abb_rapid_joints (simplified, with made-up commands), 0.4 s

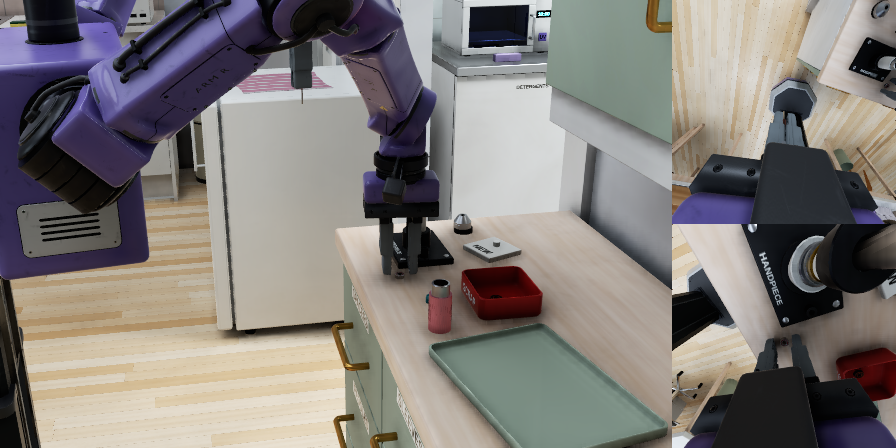R joints 135 27 37 113 -40 -63 -1, 454 -144 22, 0 0 -100, 96 -27 0, 23. L joints 152 41 53 114 -16 -101 87, 403 157 217, 0 0 -100, 0 -100 0, 5. Torso joints 777. Base. Camera 90 -1077 467, 26 89 -36, 96 -29 -2
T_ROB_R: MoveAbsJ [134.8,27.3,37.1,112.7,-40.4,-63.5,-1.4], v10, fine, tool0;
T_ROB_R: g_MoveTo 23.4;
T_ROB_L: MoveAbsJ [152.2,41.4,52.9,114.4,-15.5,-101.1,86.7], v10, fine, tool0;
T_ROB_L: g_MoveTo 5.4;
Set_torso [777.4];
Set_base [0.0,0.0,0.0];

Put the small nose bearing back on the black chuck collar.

T_ROB_R: MoveAbsJ [133.7,26.8,36.6,112.6,-41.7,-61.9,-1.4], v30, fine, tool0;
T_ROB_L: g_MoveTo 0.0;
Set_base [0.1,0.0,0.0];
